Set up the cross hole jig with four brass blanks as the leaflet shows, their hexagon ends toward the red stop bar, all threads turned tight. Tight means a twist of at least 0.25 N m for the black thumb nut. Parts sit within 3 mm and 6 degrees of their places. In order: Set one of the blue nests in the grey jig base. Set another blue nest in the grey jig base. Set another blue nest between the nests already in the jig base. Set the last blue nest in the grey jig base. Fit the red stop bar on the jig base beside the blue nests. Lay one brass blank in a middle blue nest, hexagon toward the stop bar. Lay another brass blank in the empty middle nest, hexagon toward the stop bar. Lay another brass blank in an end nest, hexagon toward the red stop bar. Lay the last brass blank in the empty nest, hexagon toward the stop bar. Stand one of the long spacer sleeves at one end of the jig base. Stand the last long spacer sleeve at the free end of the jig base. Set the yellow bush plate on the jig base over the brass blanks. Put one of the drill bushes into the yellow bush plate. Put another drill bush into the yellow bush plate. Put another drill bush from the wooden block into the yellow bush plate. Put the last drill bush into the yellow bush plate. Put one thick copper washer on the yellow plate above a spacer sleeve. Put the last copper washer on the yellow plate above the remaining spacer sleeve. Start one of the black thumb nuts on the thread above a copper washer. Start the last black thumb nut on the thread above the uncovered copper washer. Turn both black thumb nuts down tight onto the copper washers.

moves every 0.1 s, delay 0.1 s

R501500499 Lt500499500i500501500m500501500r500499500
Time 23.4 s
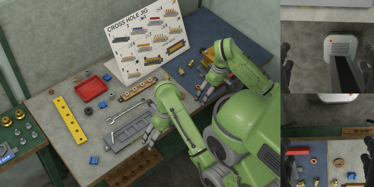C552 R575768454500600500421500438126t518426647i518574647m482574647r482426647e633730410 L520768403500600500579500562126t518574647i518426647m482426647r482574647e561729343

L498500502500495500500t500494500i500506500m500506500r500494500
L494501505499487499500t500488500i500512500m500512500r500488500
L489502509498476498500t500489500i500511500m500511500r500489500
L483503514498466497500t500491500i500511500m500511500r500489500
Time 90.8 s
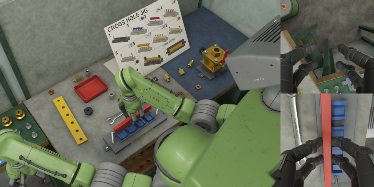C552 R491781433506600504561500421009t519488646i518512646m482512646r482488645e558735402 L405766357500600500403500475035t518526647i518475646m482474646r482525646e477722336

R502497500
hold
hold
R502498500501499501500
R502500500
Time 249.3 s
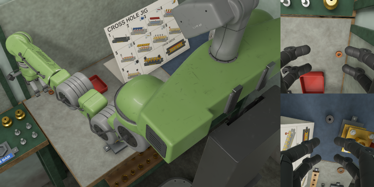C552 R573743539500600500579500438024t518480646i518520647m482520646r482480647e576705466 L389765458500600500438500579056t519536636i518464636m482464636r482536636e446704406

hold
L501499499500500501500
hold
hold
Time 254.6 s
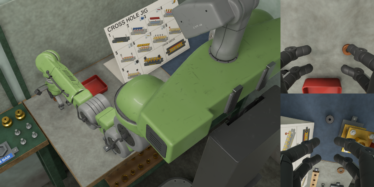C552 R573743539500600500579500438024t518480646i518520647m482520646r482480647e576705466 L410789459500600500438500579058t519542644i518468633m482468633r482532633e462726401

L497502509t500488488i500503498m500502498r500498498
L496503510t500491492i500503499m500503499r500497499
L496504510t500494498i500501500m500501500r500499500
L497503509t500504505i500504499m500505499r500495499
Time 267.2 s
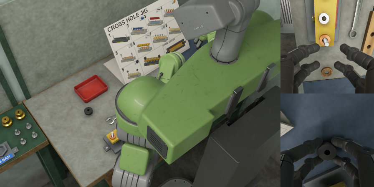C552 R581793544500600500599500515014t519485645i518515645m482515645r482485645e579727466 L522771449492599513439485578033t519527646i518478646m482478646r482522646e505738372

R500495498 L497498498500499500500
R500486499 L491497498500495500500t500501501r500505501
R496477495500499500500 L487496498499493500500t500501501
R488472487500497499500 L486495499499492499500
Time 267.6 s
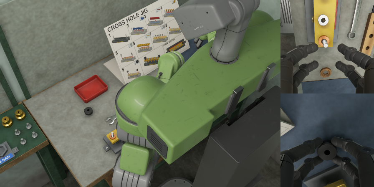C552 R581791544500600501599500514014t519485645i518515645m482515645r482485645e579726466 L520771449492599512436485576034t519526646i518475646m482475646r482525646e505737372

R478469478500494500500e496496491 L483495499500490499500e497493500
R470466470499491500500e495500491 L477497498499487499500e496493499
R464466465500490500500e493502490 L472498498499485499500e495493500
R461470461500489500500i501481491e493504488 L470498498499484499500e495493500
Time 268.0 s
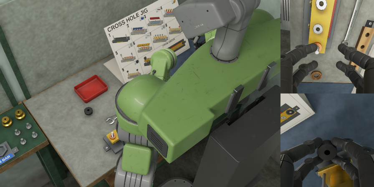C552 R573778536500600500597500523014t519485645i518515645m482515645r482485645e576725459 L513769449492599509425488565036t519526647i518475646m482475646r482526647e503735372

R461474462500489500500e493504488 L470500498499483500500e495495501
R464480465500490500500 L470503499499482500500
R471487471499492500500 L470505499499483499500
R479493478499494500500 L469507499500483499500
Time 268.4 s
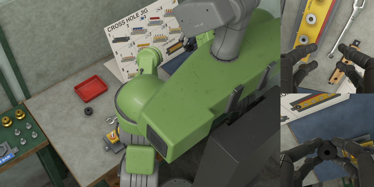C552 R555766520500600501592499539014t519485645i518515645m482515645r482485645e571727446 L498770449491599505410490542036t519526647i518475646m482475646r482526647e500733373

R487497486499496500500 L469508499500483499500
L470508499500483499500
R499500498 L470508499500483499500
L469509499500483499500
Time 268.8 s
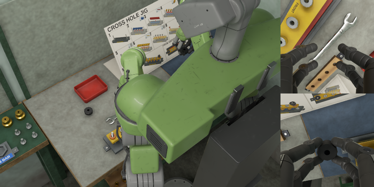C552 R551765515501600500590499543014t519485645i518515645m482515645r482485645e570726444 L486773449493600503402492521036t519526647i518475646m482475646r482526647e498735374

L469509499500482499500
L469509498500482499500
L470508498500483499500
Ri501481492m501483493r501519492 L470508498500483499500
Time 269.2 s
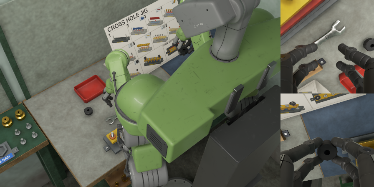C552 R551766515500600500590500543014t519485645i518515645m482515645r482485645e570726444 L473777449495600501400495494036t519526647i518475646m482475646r482526647e495738377

L470508498500483499500
Ri501481491m501482492r501519491 L470508498500483499500
Ri501481491m501482492r501519491 L471508499501484499500
Ri501481491m501483492r501519491 L473508499501485499500
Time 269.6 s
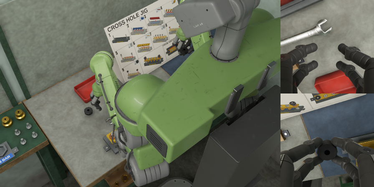C552 R550766515500600500590500543014t519485645i518515645m482515645r482485645e570726444 L458781449497600499406497466036t519526647i518475646m482475646r482526647e489740381

Ri501481492m501483493r501519491 L475507498501486499500
Rt499512495i501482492m501483493r501519491 L476507498501487499500
Ri501482492m501483493r501519491 L480506499501489500500
Ri501481492m501483493r501519491 L485504499500491500500
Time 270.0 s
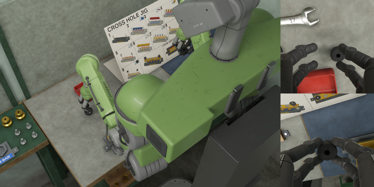C552 R550766515500600500590500543014t519485645i518515645m482515645r482485645e570726444 L449785449500600500414499450036t519526647i518475646m482475646r482526647e485741383

Ri501481492m501482493r501519492 L489503499500493500500
Ri501481492m501482493r501519492 L490503498501494500500
Ri501481491m501482492r501519491 L492502499501496500500
Ri501481491m501482492r501519491
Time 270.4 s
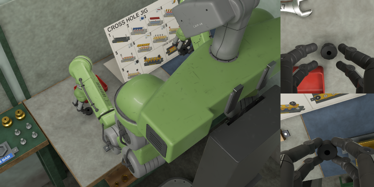C552 R550766515500600500590500543014t518485645i518515645m482515645r482485645e570726444 L442787449500600500421500439036t519526647i518475646m482475646r482526647e482741385

Ri501481491m501482492r501519491
Ri502481492m502482492r501519491
Ri502482492m502482492r502519491
Ri502482492m502482492r502519491
Ri502481492m502482492r502519491
Ri502481492m502482492r502519491
R500500499i502481492m502482492r502519491
Ri502481491m502482492r502519491
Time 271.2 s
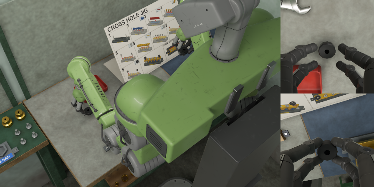C552 R550766515500600500590500543014t518485645i518515645m482515645r482485645e570726444 L442787449500600500421500439036t519526647i518475646m482475646r482526647e482741385

R500499499i502481491m502482492r502519491
Ri502481492m502482492r502519492
Ri502481492m502482492r502519492 L500500498
Ri502481492m502482492r502519492 L500505499
Ri502481492m502482492r502519491 L500510499500499500500
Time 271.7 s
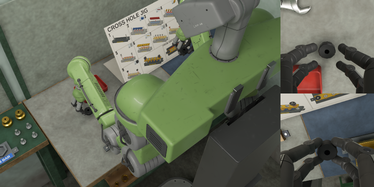C552 R550766515500600500590500543014t518485645i518515645m482515645r482485645e570726444 L442787449500600500421500439036t519526647i518475646m482475646r482526647e482741385

Ri502481492m502482492r502519491 L500512499
Ri502481492m502482492r502519491 L500511499
Ri502481491m502482492r502519491 L500509499
Ri502481491m502482492r502519491 L501506499
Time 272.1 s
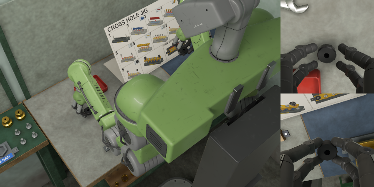C552 R550766515500600500590500543014t518485645i518515645m482515645r482485645e570726444 L442792449500600500421500438036t519526647i518475646m482475646r482526647e482743384

Ri502481492m502482492r502519492 L501503498
Ri502481492m502482492r502519492
Ri502481492m502482492r502519492
Ri502481492m502482492r502519491
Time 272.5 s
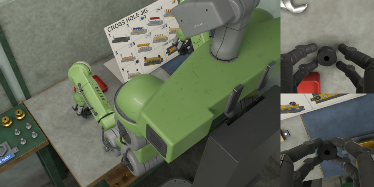C552 R550766515500600500590500543014t518485645i518515645m482515645r482485645e570726444 L442793449500600500421500438036t519526647i518475646m482475646r482526647e483744384

Ri502481492m502482492r502519491 Lt500497500i500502500m500502500r500497500
Ri502481492m502482492r502519491 Lt500491500i500508500m500507500r500492500
Ri502481492m502482492r502519492 Lt500487500i500511500m500511500r500488500
Ri502481492m502482492r502519492 Lt500497500i500505500m500505500r500496500
Ri502481492m502482492r502519492 Lt500495498i500507498m500507498r500492498
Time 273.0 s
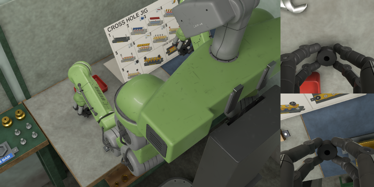C552 R550766515500600500590500543014t518485645i518515645m482515645r482485645e570726444 L442793449500600500421500438019t519517647i518482647m482482647r482517647e483744384

Ri502481491m502482492r502519491 Lt500491495i500514494m500513494r500486494
Ri502481491m502482492r502519491 L500498499t500485494i500520492m500520492r500479491
Ri502481492m502482492r502519492 L500491499
Ri502482492m502482492r502519492 L501484498500498500500i500518492
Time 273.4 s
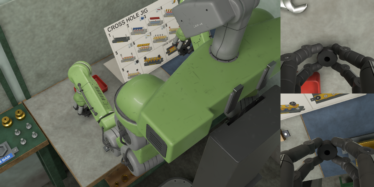C552 R550766515501600500590500543014t518485645i518515645m482515645r482485645e570726444 L442792449500600500421500438013t519514645i518485645m482485645r482515646e483743384

Ri502482492m502482492r502519491 L504482498500485500500i500519492
Ri502482492m502482492r502519491 L507482498500471500500m500518492r500481491
Ri502482492m502482492r502519491 L510480497500459500500t499487494i500520491m500520491r500479490
Ri502481492m502482492r502519492 L511479497500452500500
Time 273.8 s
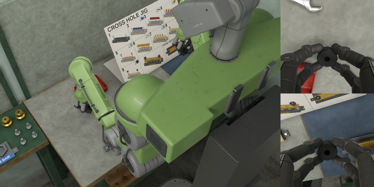C552 R550766515501600500590500543014t518485645i518515645m482515645r482485645e570726444 L444785448500600500443500418013t519514646i518485645m482485645r482515645e483742384

Ri502481492m502482492r502519492 L511478497500450500500i500521490
Ri502482492m502482492r502519492 L511477497499449500500
Ri502482492m502482492r502519492 L512477497499449499500
Ri502481492m502482492r502519491 L512478497500450499500
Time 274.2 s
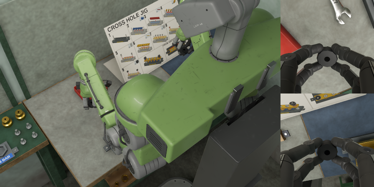C552 R550766515501600500590500543014t518485645i518515645m482515645r482485645e570726444 L449776447500600500515500401013t519514645i518485645m482485645r482515645e484741384

Ri502481492m502482492r502519491 L512478496500449500500
Ri502482492m502482492r502519491 L511480496500449500500
Ri502481492m502482492r502519492 L510486496500453500500
Ri502481492m502482492r502519492 L510492497500458500500
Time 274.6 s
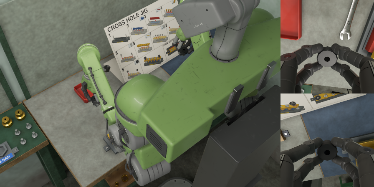C552 R550766515500600500590500543014t518485645i518515645m482515645r482485645e570726444 L453767446500600500578500438013t519514645i518485645m482485645r482515645e487733382

Ri502481492m502482492r502519492 L508497498500468499500
Ri502481492m502482492r502519492e500501501 L504499498500478499500e502494497
Ri502481492m502482492r502519492 L502500498500489500500
Ri502482492m502482492r502519492
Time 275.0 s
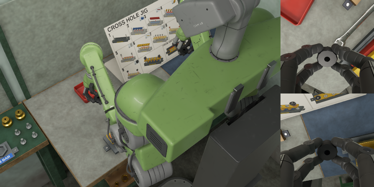C552 R550766515500600500590500543014t518485645i518515645m482515645r482485645e570726445 L456766445500600500597499476013t519514645i518485645m482485645r482515645e488730380

Ri502482492m502482492r502519491
Ri502481492m502482492r502519491 L500499499500500500500
Ri502481492m502482492r502519492
Ri502481492m502482492r502519492 B499500500
Ri502481492m502482492r502519492 B492502500
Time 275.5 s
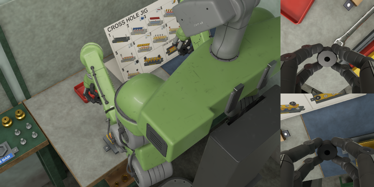C552 R550766515500600500590500543014t518485645i518515645m482515645r482485645e570726444 L456766445500600499597500477013t519514645i518485645m482485645r482515645e488730380

Ri502482492m502482492r502519492 B478506500
Ri502482492m502482492r502519492 B463510500
Ri502481492m502482492r502519492 B452513500
Ri502481492m502482492r502519492 B446515500
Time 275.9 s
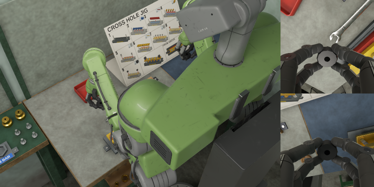C552 R554767506501600499590500543014t518485645i518515645m482515645r482485645e574726436 L460767436501600499597499477013t519514645i518485645m482485645r482515645e492730372

Ri502481492m502482492r502519491 B446515500
Ri502482492m502482492r502519491 B451513500
Ri502482492m502482492r502519492 B462510500
Ri502481492m502482492r502519492 B476506500
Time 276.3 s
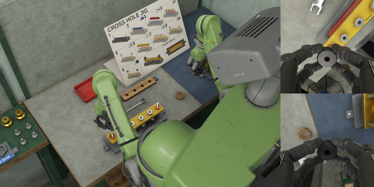C552 R564765482500600500590500543014t518485645i518515645m482515645r482485645e583726415 L470766412500600500597500477013t519514645i518485645m482485645r482515645e501730351

Ri502481492m502482492r502519492
R498503505i502481492m502482492r502519492
Ri502482492m502482492r502519492
Ri502482492m502482492r502519492
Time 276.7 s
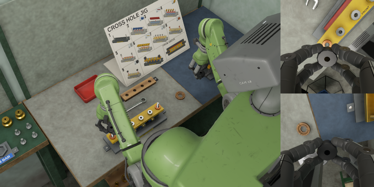C552 R565766481501600500590500543014t518485645i518515645m482515645r482485645e585727410 L471767411500600499597499477013t519514645i518485645m482485645r482515645e503730346

Ri502482492m502482492r502519492
Ri502481492m502482492r502519492
Ri503481492m503482492r503519492
Ri503482492m503482492r503519492
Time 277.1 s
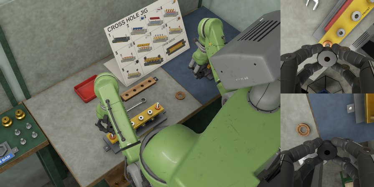C552 R566765480500600500590500543014t518485645i518515645m482515645r482485645e585726409 L472766409500600500597500477013t519514645i518485645m482485645r482515645e503730345

Ri503482492m503482492r503519491
Ri503482492m503482492r503519491
R498500498500499500500i503481492m503482492r503519492
R492499491500496500500i503481492m503482492r503519492 L501503498
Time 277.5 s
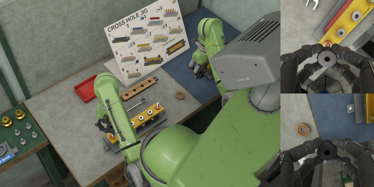C552 R565766480501600500590500544014t518485645i518515645m482515645r482485645e585727409 L471766410500600499597499477013t519514645i518485645m482485645r482515645e503730345

R482499483500492500500i503481492m503482492r503519492e497496490 L501505498
R468499475500488500500i503482492m503482492r503519492
R458501469500484500500i503482492m503482492r503519492
R453502466500481501500i503482492m503482492r503519492 L500500499
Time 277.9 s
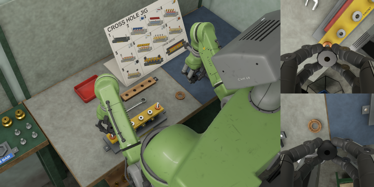C552 R552766471501600500581499558014t518485645i518515645m482515645r482485645e583726404 L471768410500600499597500477013t519514645i518485645m482485645r482515645e503731345

R451502464500480501500i503481492m503482492r503519492
R451502463500480501500i503482492m503482492r503519492
R452501464500481501500i503482492m503482492r503519492
R457501468499483501500i503482492m503482492r503519491
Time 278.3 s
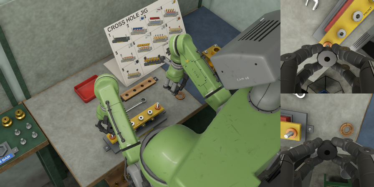C552 R534767458501600501563499577014t518485645i518515645m482515645r482485645e580726400 L471768410500600499597500477013t519514645i518485645m482485645r482515645e503731345

R463501472499485501500i503482492m503482492r503519491
R472501479499489501500i503482492m503482492r503519492
R482500486500493501500i503481492m503482492r503519492
R492499493500496501500i503482492m503482492r503519492
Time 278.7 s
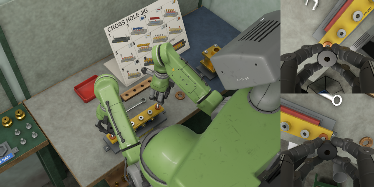C552 R518768447500600500546500589014t518485645i518515645m482515645r482485645e575726398 L471768410500600500597500477013t519514645i518485645m482485645r482515645e503731345

Ri503482492m503482492r503519492e499494501
Ri503482492m503482492r503519492
Ri503482492m503482492r503519492
Ri503482492m503482492r503519492
